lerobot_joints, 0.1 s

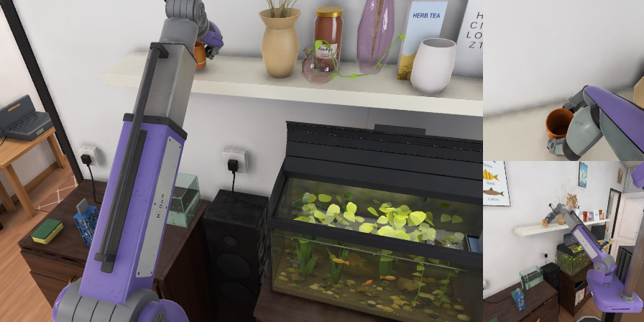R joints 44 130 137 8 -78 48, 558 -396 664, 64 17 -75, 26 -97 0, 45, tips 16 12 123, 21 72 123, 4 73 123, -13 69 119, -27 66 108. Torso joints 687. Camera -392 -76 980, 74 -34 -58, -45 -89 -6
{"j1.pos": 43.7, "j2.pos": 130.2, "j3.pos": 136.8, "j4.pos": 8.1, "j5.pos": -77.8, "j6.pos": 48.0, "grip.pos": 48, "thumb_x.pos": 15.7, "thumb_y.pos": 12.5, "thumb_z.pos": 122.8, "index_x.pos": 21.1, "index_y.pos": 71.9, "index_z.pos": 123.4, "middle_x.pos": 4.1, "middle_y.pos": 73.3, "middle_z.pos": 123.4, "ring_x.pos": -12.9, "ring_y.pos": 68.6, "ring_z.pos": 119.3, "little_x.pos": -27.4, "little_y.pos": 65.6, "little_z.pos": 108.1, "t1.pos": 686.8}

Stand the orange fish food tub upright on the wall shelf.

{"j1.pos": 43.7, "j2.pos": 130.2, "j3.pos": 136.8, "j4.pos": 8.1, "j5.pos": -77.8, "j6.pos": 48.1, "grip.pos": 33, "thumb_x.pos": 15.7, "thumb_y.pos": 22.4, "thumb_z.pos": 120.8, "index_x.pos": 20.6, "index_y.pos": 63.8, "index_z.pos": 122.4, "middle_x.pos": 4.3, "middle_y.pos": 68.3, "middle_z.pos": 122.3, "ring_x.pos": -12.9, "ring_y.pos": 68.4, "ring_z.pos": 119.2, "little_x.pos": -27.4, "little_y.pos": 65.5, "little_z.pos": 108.1, "t1.pos": 686.9}
